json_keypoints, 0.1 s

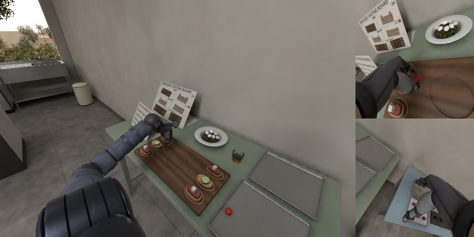R 500 -260 313, 0 0 -100, 100 0 0, 96, tips 15 -12 123, 21 106 124, 4 106 125, -13 107 122, -28 104 102. L 464 584 100, 8 -12 -99, -81 -59 0, 10, tips 15 -30 124, 15 -65 125, 7 -45 63, -10 -42 57, -22 -41 52. Base. Camera 107 70 619, 54 67 -51, 78 -63 0
{"right": {"points": [500.6, -260.5, 433.1, 442.4, -260.4, 313.2, 558.4, -260.4, 313.0], "thumb": [15.0, -12.1, 123.1], "index": [21.1, 105.7, 124.2], "middle": [4.0, 106.3, 125.3], "ring": [-12.5, 106.7, 121.6], "little": [-28.1, 104.4, 102.2]}, "left": {"points": [454.0, 597.9, 219.1, 451.6, 575.2, 100.3, 476.3, 593.0, 100.3], "thumb": [14.7, -29.7, 124.4], "index": [15.1, -65.4, 125.4], "middle": [6.6, -44.9, 63.3], "ring": [-9.9, -42.3, 56.8], "little": [-21.9, -41.2, 51.8]}, "base": [0.0, 0.0, 0.000]}

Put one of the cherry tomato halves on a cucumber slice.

{"right": {"points": [500.8, -260.3, 433.0, 442.6, -260.4, 313.1, 558.6, -260.4, 312.9], "thumb": [14.9, -12.0, 123.1]}, "left": {"points": [436.1, 654.6, 212.9, 438.0, 635.4, 94.0, 454.2, 647.2, 94.0], "thumb": [15.2, -38.5, 122.4], "index": [16.1, -57.2, 123.3], "middle": [6.5, -45.0, 63.3], "ring": [-10.0, -41.6, 57.0], "little": [-21.5, -41.0, 52.4]}, "base": [-0.1, 0.1, 0.000]}
